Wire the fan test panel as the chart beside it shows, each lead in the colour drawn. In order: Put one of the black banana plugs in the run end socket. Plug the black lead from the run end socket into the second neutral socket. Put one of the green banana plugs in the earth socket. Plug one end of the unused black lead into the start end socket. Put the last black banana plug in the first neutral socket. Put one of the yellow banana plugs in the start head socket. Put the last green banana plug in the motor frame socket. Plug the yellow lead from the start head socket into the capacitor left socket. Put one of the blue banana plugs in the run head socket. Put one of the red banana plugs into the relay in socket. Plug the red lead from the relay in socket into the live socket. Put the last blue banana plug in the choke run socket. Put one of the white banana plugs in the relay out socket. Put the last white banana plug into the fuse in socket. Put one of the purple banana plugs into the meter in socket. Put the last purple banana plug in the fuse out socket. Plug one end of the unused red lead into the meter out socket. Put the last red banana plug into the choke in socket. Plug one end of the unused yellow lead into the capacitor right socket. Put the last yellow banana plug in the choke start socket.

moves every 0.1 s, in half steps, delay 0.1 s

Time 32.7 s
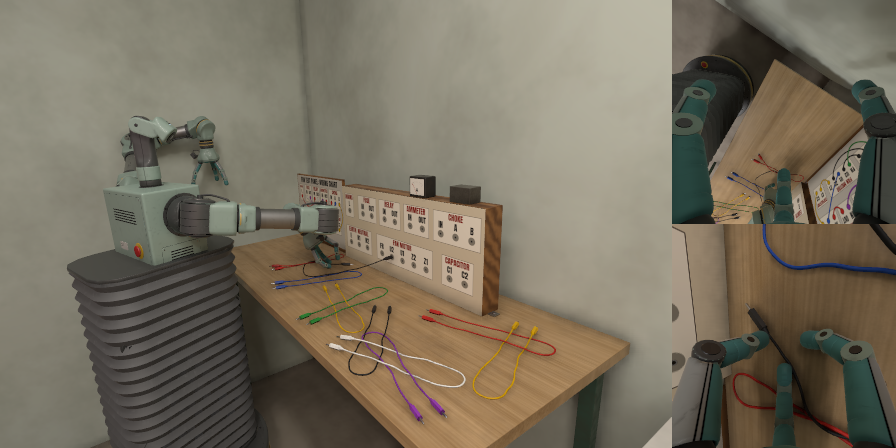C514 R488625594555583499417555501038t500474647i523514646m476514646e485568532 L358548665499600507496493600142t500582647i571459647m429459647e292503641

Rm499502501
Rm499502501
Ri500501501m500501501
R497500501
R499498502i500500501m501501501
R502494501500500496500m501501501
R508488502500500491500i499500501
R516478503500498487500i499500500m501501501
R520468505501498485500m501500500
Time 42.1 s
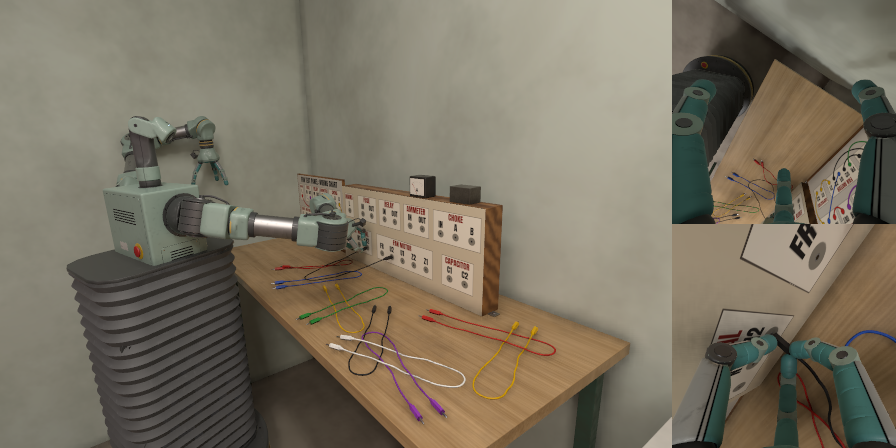C514 R517609584555577534435564460013t500483647i509511643m493511643e490569495 L358548665499600507496493600142t500582647i571459647m429459647e292503641

R515494509
R518492513
hold
hold
hold
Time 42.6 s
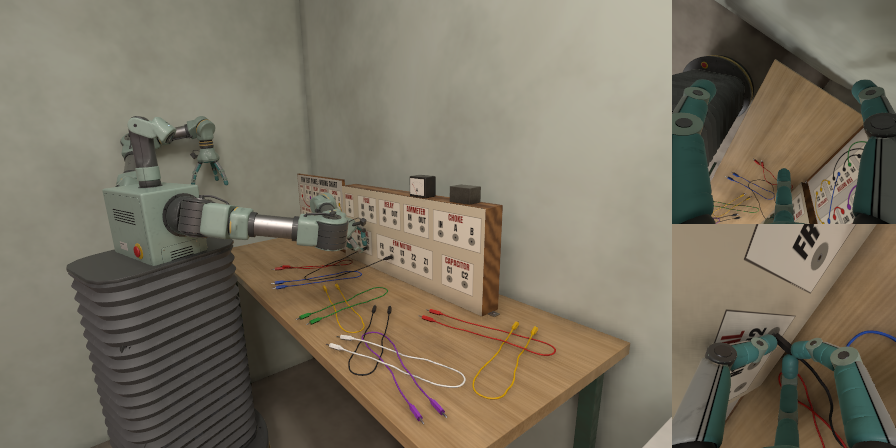C514 R517609584555577533435564460015t500483647i509512644m493512643e490569496 L358548665499600507496493600142t500582647i571459647m429459647e292503641

R519494511
R520494514
R520494514
hold
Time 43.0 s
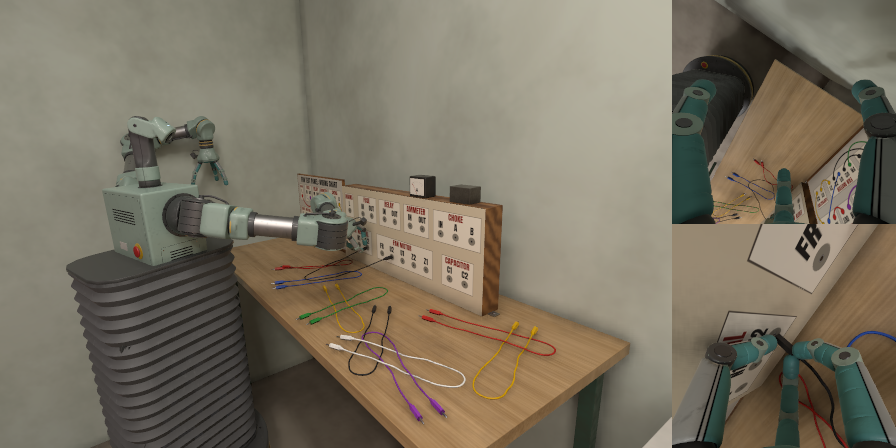C514 R517608585555577533434564460017t500483647i510514644m493514643e490568496 L358548665499600507496493600142t500582647i571459647m429459647e292503641

hold
R520496514
hold
R520496514
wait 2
R508498506i494493497m505493497
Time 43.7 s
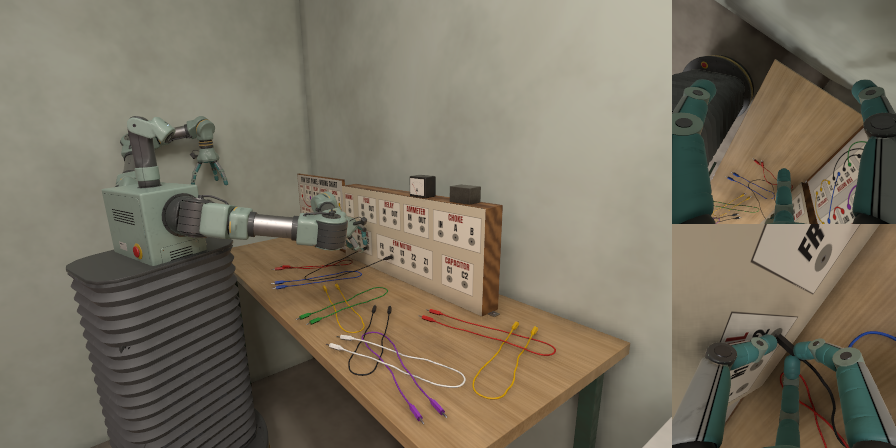C514 R518608585554577533434564460018t500483647i510515644m493515643e491568497 L358548665499600507496493600142t500582647i571459647m429459647e293503641

R491502500i500504500m501503499
R486500498t500494502i502505501m500505500
R485498499
R487496499i500504500m500504500
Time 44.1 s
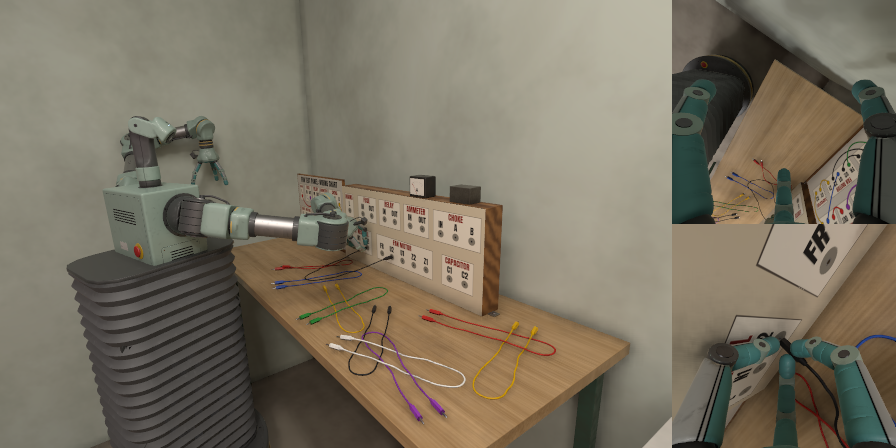C514 R518608586556575534436566461014t500485646i511511644m491510644e491569497 L358547665499600507496493600142t500582647i571459647m429459647e292503641

R488494497
R484490492i499504499m501504500
R476486489501500498500m502504500
R473482487t500499500i499500500m501502500
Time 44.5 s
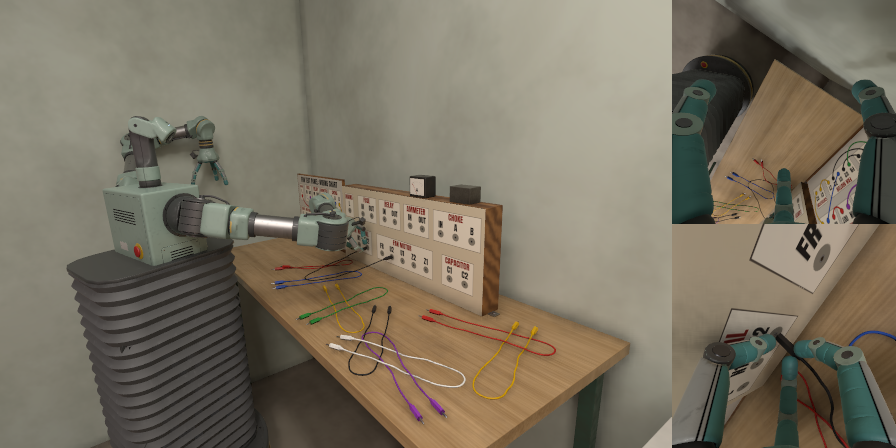C514 R517608584556575534436566461020t500481647i511515644m491514644e490569496 L358547665499600507496493600142t500582647i571459647m429459647e292503641

R471482486i502497502m496498501
R478486490t500499500i504495502m494496502
R486490496i505496502m493495502
Ri503497501m495497502
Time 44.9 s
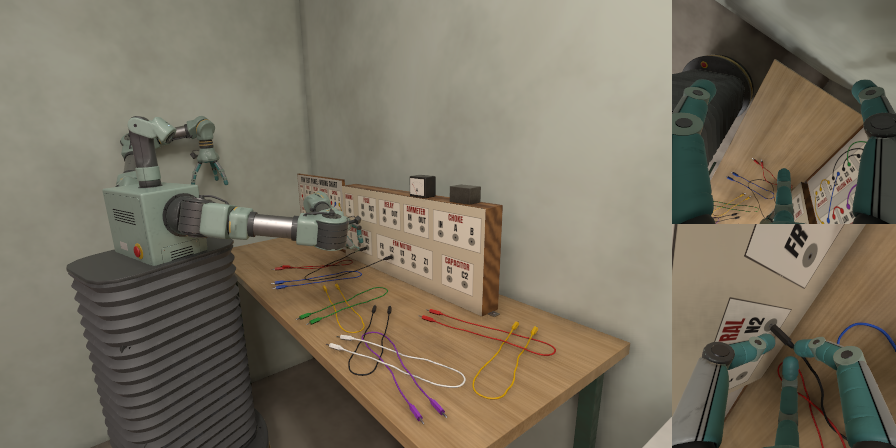C514 R513605582557575534436566461021t500481647i513513645m489514645e491567493 L358547665499600507496493600142t500582647i571459647m429459647e292503641

Ri502499501
Rm498499501
Ri501499500
R498500504t500503499i498498499m502497499
R502506505t500509496i490493495m511493494
R505514509t500503499i497498499m504497498
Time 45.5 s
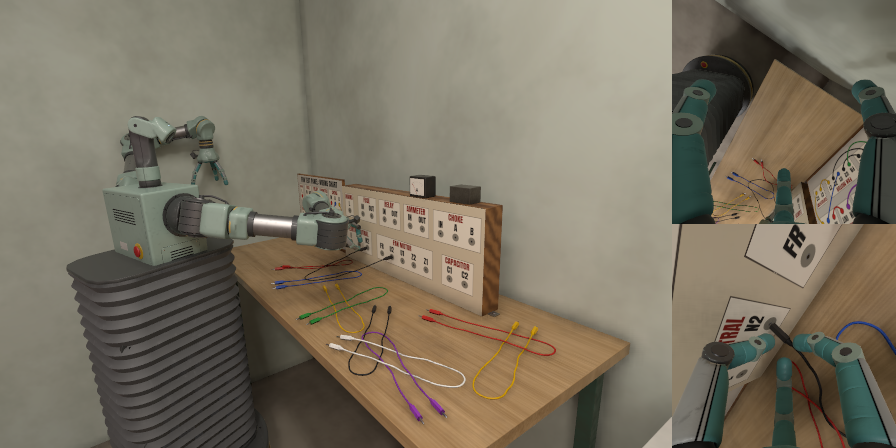C514 R512605581557575534436566461022t500481647i516510646m483510647e491567493 L358547665499600507496493600142t500582647i571459647m429459647e292503641

R508520511501500498500t500508496i490494494m511494494
R507520510t500499501i501501501m499501501
R505518509t500505498i494496497m506497497
R502512505t500494503i507504504m492505504
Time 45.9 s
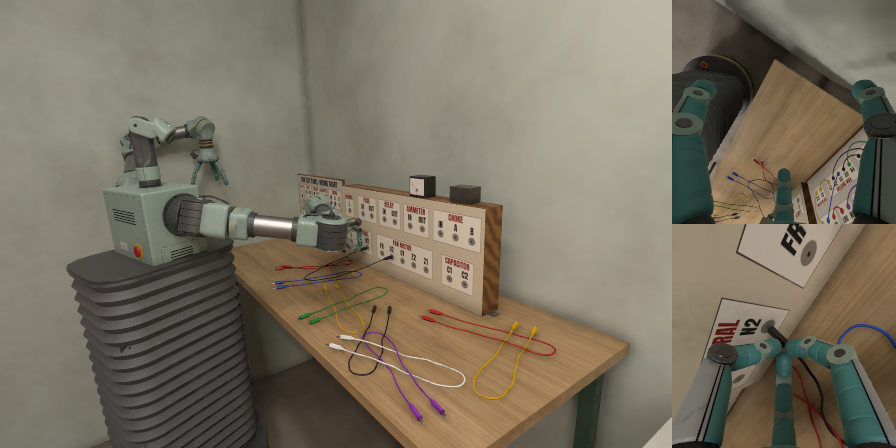C514 R514608582557574535436567462004t500488643i508505642m493504642e490569494 L358547665499600507496493600142t500582647i571459647m429459647e292503641

Rm492505505
R498500504i507504504m491506505
Rt500498501i503502502m496502502
Rm499500500
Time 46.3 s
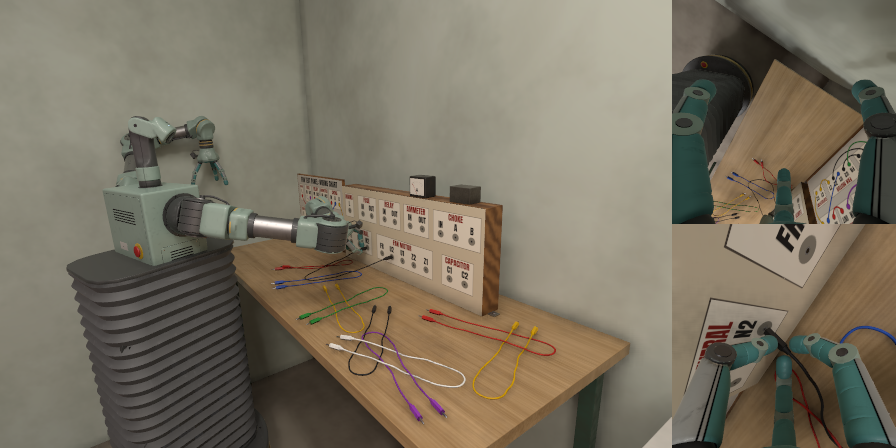C514 R515610583557574535436567462017t500483646i514508646m485509647e490570494 L358547665499600507496493600142t500582647i571459647m429459647e292503641

Rm501499499
Ri490495499m508495500
Ri482490489m518490489
Ri482490489m518490489
Ri483490487m518490488
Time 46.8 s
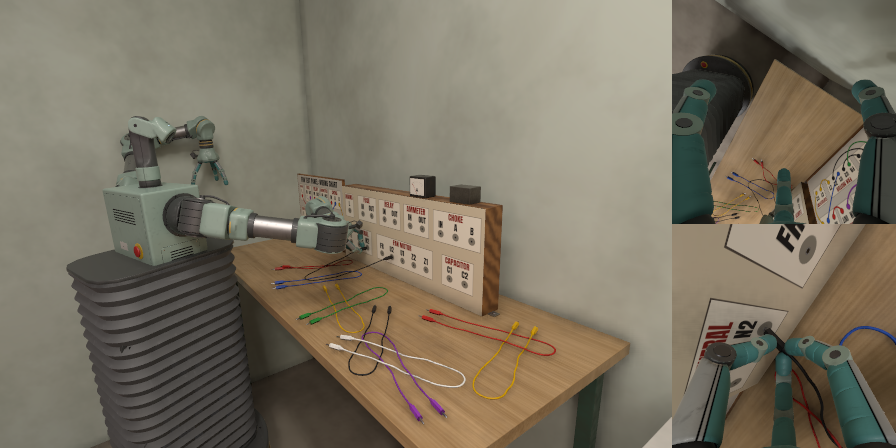C514 R514610583557574535436567462008t500482647i508503644m491504645e490570494 L358547665499600507496493600142t500582647i571459647m429459647e292503641

Ri482493487m519493487
Ri481495487m520496487
hold
hold
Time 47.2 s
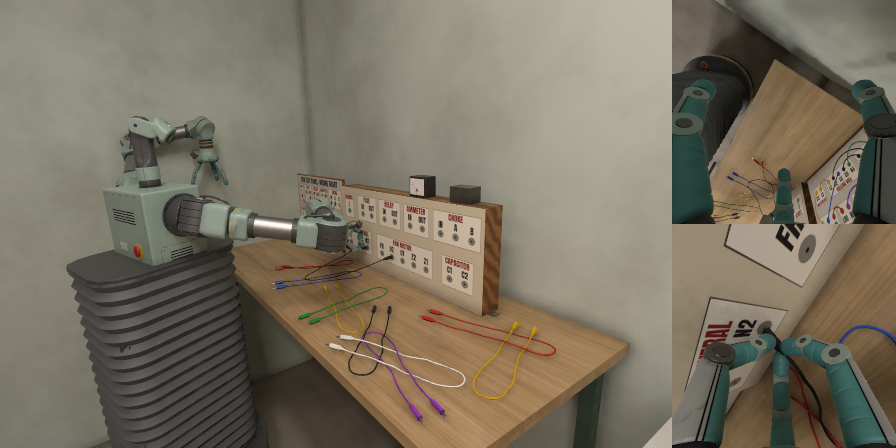C514 R514610583557574535436567462007t500481647i508501642m491501643e490570494 L358547665499600507496493600142t500582647i571459647m429459647e292503641

Ri481496488m519497488
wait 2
R505496504
R510494507
R514492509
R517492510
R521492512
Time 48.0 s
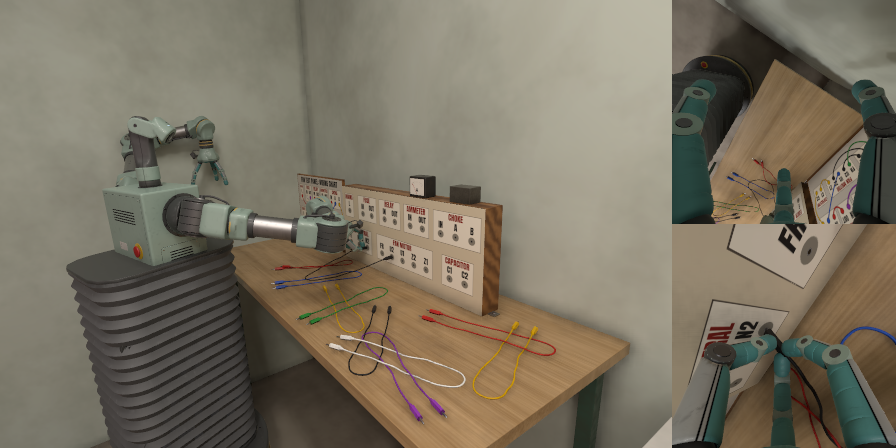C514 R515610583557575535436567461007t500483646i507502642m491503643e490570494 L358547665499600507496493600142t500582647i571459647m429459647e292503641

R523492513
hold
R517492510
hold
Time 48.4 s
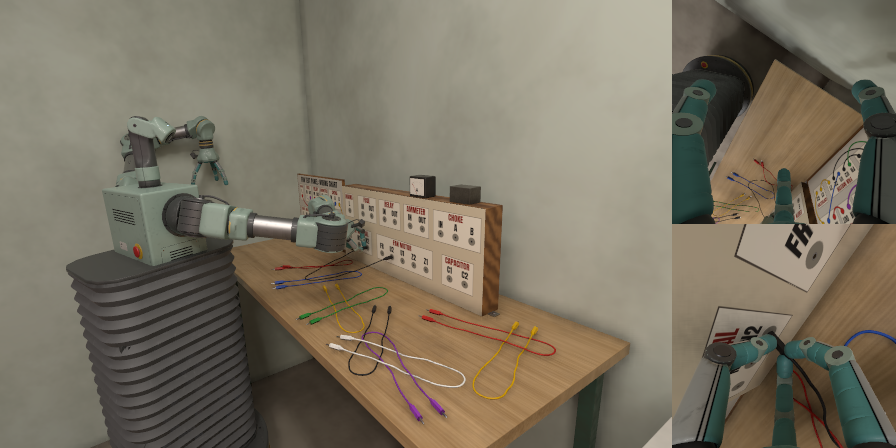C514 R516609584556575535436566461009t500483647i507506642m490506644e490569494 L358548665499600507496493600142t500582647i571459647m429459647e292503641

hold
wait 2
R501496503
R492500498
R492500498
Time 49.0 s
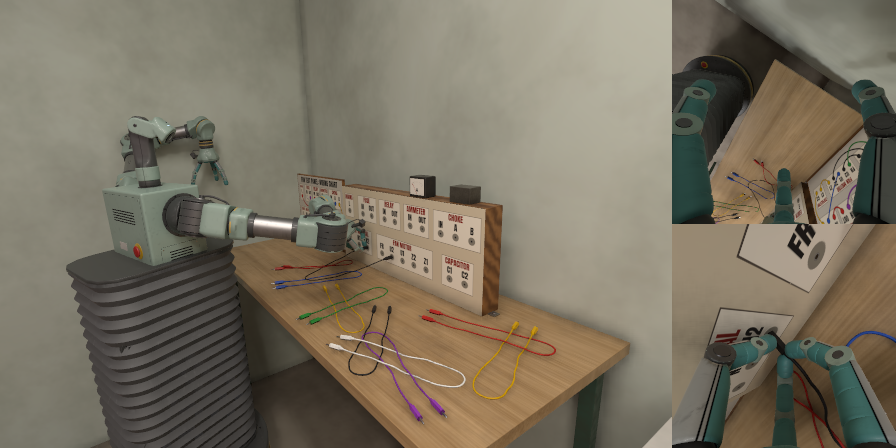C514 R517609584556575535436566461009t500483647i507506643m491507644e490569495 L358548665499600507496493600142t500582647i571459647m429459647e292503641

R493498501
hold
R496496503
hold
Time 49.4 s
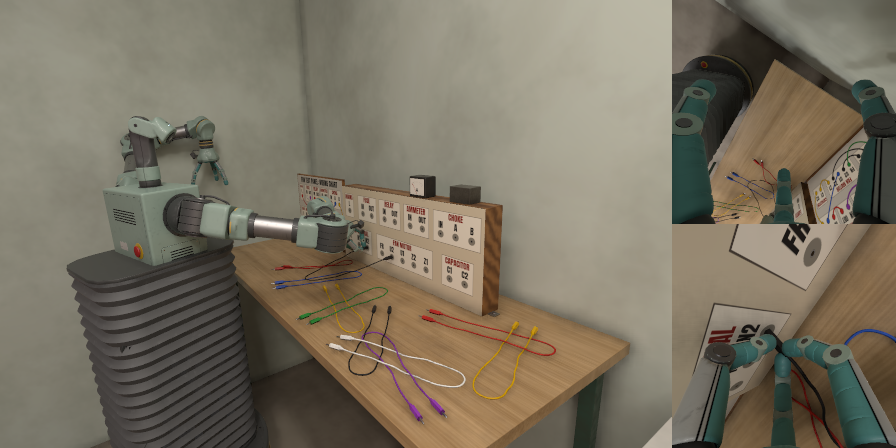C514 R516610583557574535436567462008t500482647i507502642m491503643e490570494 L358547665499600507496493600142t500582647i571459647m429459647e292503641

hold
R496494503t500492500i517512505m485511504
R495494502t500482499i528519504m475518503
R491492500t500475499i539526502m464524501
R488490497t500475499i530518500m471517500
R478478490496504505500t500478500i519511500m480511500
